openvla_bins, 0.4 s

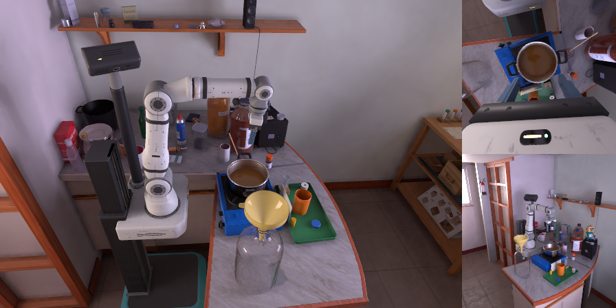R 84 -82 1226, -14 70 70, 7 -70 71, 80. Base. Camera 2037, 4 -77 -63

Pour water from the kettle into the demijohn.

84 92 182 148 137 166 82 128 128 128
